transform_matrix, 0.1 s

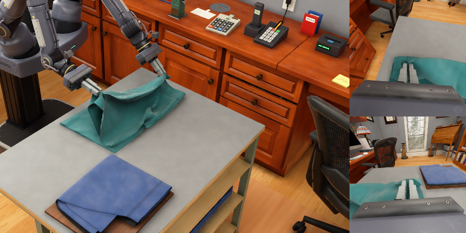R 591 -274 186, 97 -4 -25, -4 -100 -1, 8. L 672 56 122, 72 -2 -69, -4 -100 0, 4. Base. Camera 1507 -1357 1189, -37 69 -62, 86 51 6
right matrix: 0.245 -0.040 0.969 0.591 -0.015 -0.999 -0.037 -0.274 0.969 -0.005 -0.246 0.186; gripper: 0.008
left matrix: 0.693 -0.035 0.720 0.672 -0.026 -0.999 -0.023 0.056 0.720 -0.003 -0.694 0.122; gripper: 0.004
base: 0.000 0.000 0.000

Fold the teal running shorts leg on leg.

right matrix: 0.204 -0.039 0.978 0.566 -0.011 -0.999 -0.038 -0.273 0.979 -0.003 -0.204 0.161; gripper: 0.005
left matrix: 0.671 -0.035 0.741 0.656 -0.026 -0.999 -0.024 0.057 0.741 -0.003 -0.671 0.107; gripper: 0.000
